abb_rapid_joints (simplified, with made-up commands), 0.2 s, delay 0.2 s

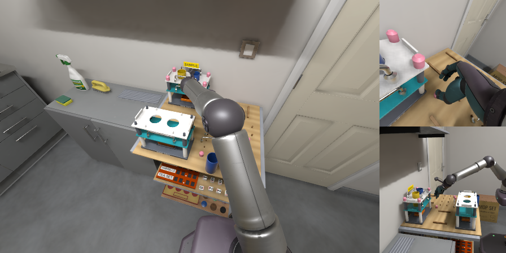R joints -37 54 -6 55 -43 63 125, 707 275 962, 38 13 -91, 41 -91 4, 31, tips 16 25 123, 23 71 125, 6 72 124, -10 40 65, -22 39 58. Torso joints 633. Base. Camera 18 178 1517, 64 19 -75, 28 -96 0
MoveAbsJ [-37.0,53.7,-6.5,55.5,-42.8,62.7,125.0], v10, fine, tool0;
g_MoveTo 31.5;
Set_thumb [15.7,25.1,123.4];
Set_index [23.0,71.2,124.8];
Set_middle [6.4,71.9,124.2];
Set_ring [-10.1,40.5,64.6];
Set_little [-21.7,39.4,58.5];
Set_torso [633.3];
Set_base [0.0,0.0,0.0];

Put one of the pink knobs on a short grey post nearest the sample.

MoveAbsJ [-32.5,49.2,-3.0,66.1,-46.3,45.5,110.6], v300, fine, tool0;
g_MoveTo 41.0;
Set_thumb [15.4,18.6,124.1];
Set_index [23.3,74.6,125.0];
Set_middle [6.4,75.1,124.7];
Set_ring [-10.1,39.7,65.5];
Set_little [-21.4,39.7,59.5];
